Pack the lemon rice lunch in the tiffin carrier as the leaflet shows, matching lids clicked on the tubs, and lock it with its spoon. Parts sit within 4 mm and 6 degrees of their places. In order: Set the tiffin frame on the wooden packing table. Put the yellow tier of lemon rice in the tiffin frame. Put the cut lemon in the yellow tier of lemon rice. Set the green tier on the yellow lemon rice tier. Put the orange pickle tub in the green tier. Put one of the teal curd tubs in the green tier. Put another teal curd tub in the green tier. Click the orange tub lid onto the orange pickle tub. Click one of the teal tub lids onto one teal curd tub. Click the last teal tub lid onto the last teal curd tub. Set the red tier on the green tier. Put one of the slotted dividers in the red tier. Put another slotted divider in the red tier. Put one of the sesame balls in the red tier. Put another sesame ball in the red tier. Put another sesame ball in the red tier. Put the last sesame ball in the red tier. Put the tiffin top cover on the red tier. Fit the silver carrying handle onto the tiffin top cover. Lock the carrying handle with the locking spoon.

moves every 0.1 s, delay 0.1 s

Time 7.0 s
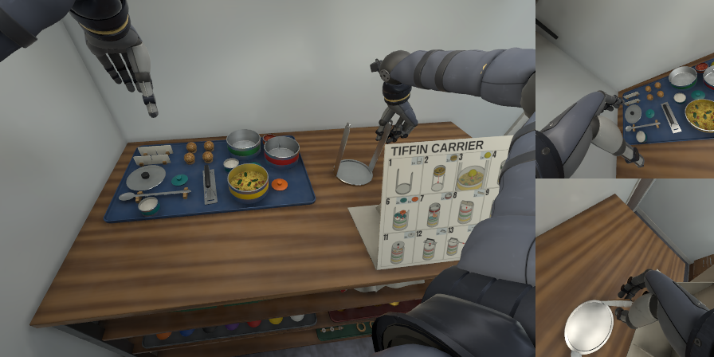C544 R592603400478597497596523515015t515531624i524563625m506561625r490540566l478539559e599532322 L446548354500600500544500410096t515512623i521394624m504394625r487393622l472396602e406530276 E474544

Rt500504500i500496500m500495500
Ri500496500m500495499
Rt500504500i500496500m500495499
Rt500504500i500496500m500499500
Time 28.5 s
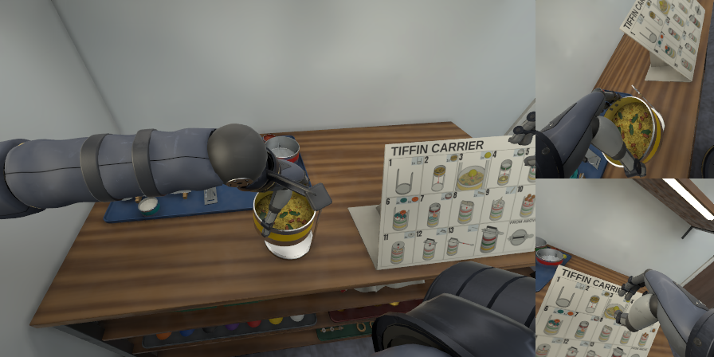C544 R607557326486594532512470595026t515526624i524567625m506567625r490540566l479539559e624591255 L511598323500600500443500418096t516522617i522386620m504388623r488392621l472396602e417546285 E474544

L500550499e500527502
Re500499500 L500545499e501525501
L500534499i499510504r501505501e503520501
L499523499
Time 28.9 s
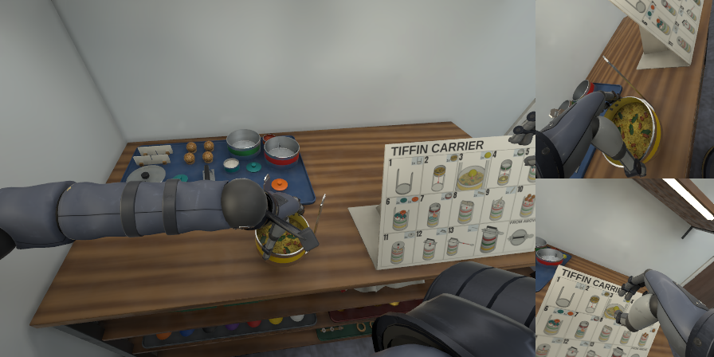C544 R607557326486594532512470595026t515526624i524567625m506567625r490540566l479539559e624591255 L511616323500600500442500418096t516522617i521386620m504388624r488392621l472396602e417555286 E474544

L499510500
Li499512504r501504501
L500498500
hold
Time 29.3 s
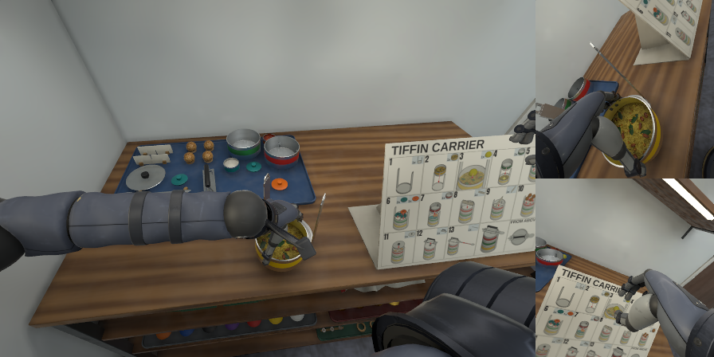C544 R607556326486594532512470595026t515526624i524567625m506567625r490540566l479539559e624591255 L510620323500600500442500418096t516522617i522386620m504388624r488392621l472396602e418559286 E474544

hold
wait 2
L503499507500500499500
L507499514e507509502
L509500517500499499500e510518502
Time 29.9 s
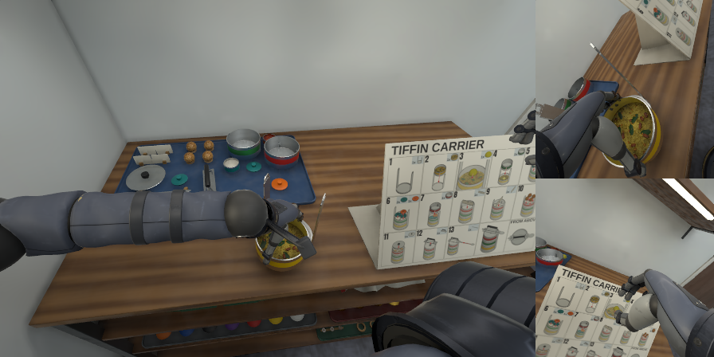C544 R607556326486594532512470595026t515526624i524567625m506567625r490540566l479539559e624591256 L511620324501600500443500418096t516522617i522386620m504388624r488392621l472396602e418559286 E474544

L509501517e510521501
L507501515e510517501
L506501512e509512501
L505503508e506511500
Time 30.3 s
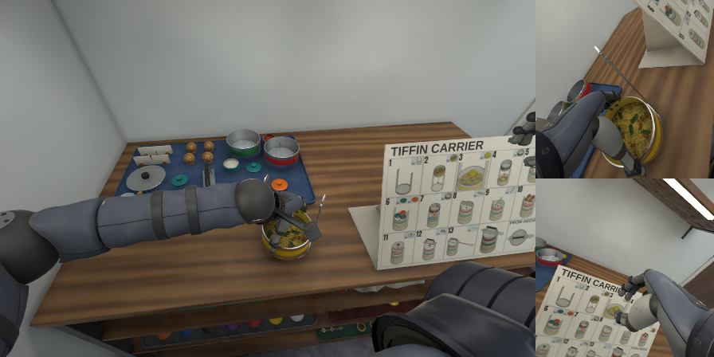C544 R607557326486594532512470595026t515526624i524567625m506567625r490540566l479539559e624591255 L515622331502600500443501418096t516522617i522386620m504388624r488392621l472396602e422567287 E474544

L503504506500500500500e504512499
L501505503e503513498
L500505501e502512498
hold
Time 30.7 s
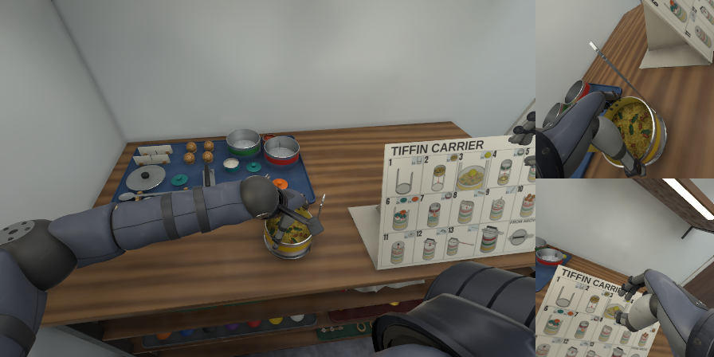C544 R607557326486594532512470595026t515526624i524567625m506567625r490540566l479539559e624591255 L516624334502600499443500418096t516522617i522386620m504388624r488392621l472396602e425573286 E474544

hold
L500499499
L500499499
hold
hold
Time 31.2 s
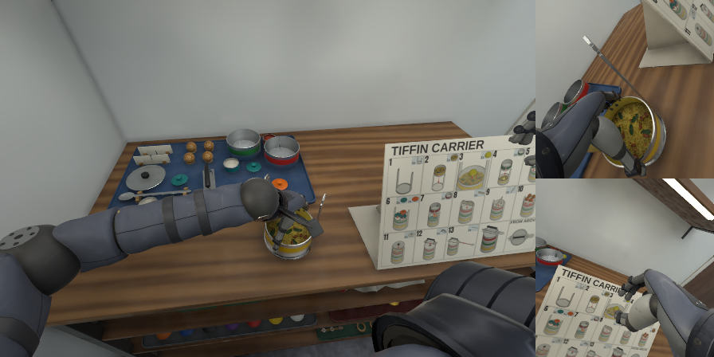C544 R607557326486594532512470595026t515526624i524567625m506567625r490540566l479539559e624591255 L516624334502600500443501418096t516522617i522386620m504388624r488392621l472396602e425574286 E474544

L500500500t501498501i499505502m500505501r500502501
Lt500499500i500500501m500500501r500500501
Lt499501499i500499499m500498499r500498499l500499499
Lt500503498i500499498m500498498r500497498l500497498
Lt499504498i500499498m500497497r500496497l500495497
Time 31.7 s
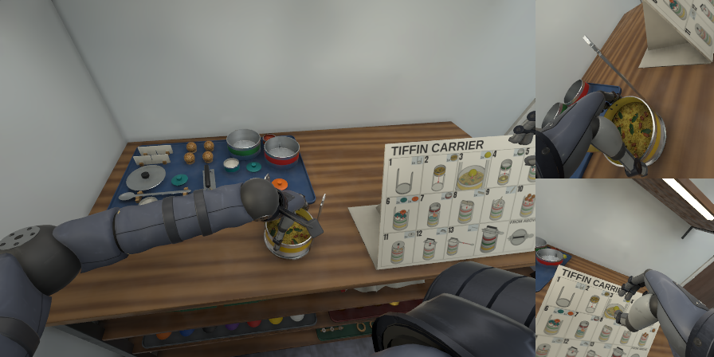C544 R607557326486594532512470595026t515526624i524567625m506567625r490540566l479539559e624591255 L516624334502600500443501418096t518523617i522383619m504386624r488391621l472396602e425574286 E474544

Lt498505496i500495496m500492493r500491494l500491493
Lt497504497i500496497m500493494r500491494l500492494
Lt498501499m500496496r500493495l500493494
Lt500498501i499500500l500496496
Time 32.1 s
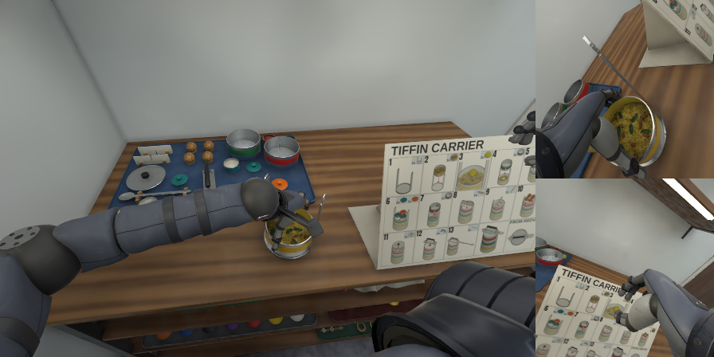C544 R607557326486594532512470595026t515526624i524567625m506567625r490540566l479539559e624591255 L516624334502600500443501418096t516529613i522380615m504380617r488383615l472388597e425574286 E474544

Ll500497497
hold
hold
L500493499
L500485500
